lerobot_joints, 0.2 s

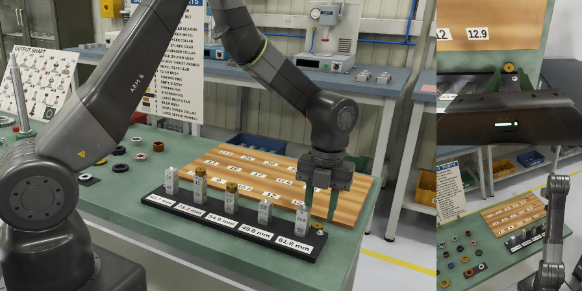R joints 35 47 79 0 54 -38, 469 -361 38, 0 0 -100, 7 -100 0, 37. Torso joints 381. Base. Camera -263 -513 468, 81 45 -37, 50 -87 2
{"j1.pos": 34.5, "j2.pos": 47.3, "j3.pos": 79.4, "j4.pos": -0.2, "j5.pos": 53.5, "j6.pos": -38.3, "grip.pos": 34, "t1.pos": 380.6, "forward.pos": 0.0, "left.pos": 0.0, "turn_left.pos": 0.0}

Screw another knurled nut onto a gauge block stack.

{"j1.pos": 34.5, "j2.pos": 48.9, "j3.pos": 79.6, "j4.pos": -0.2, "j5.pos": 51.7, "j6.pos": -38.2, "grip.pos": 34, "t1.pos": 380.6, "forward.pos": 0.0, "left.pos": 0.0, "turn_left.pos": 0.0}
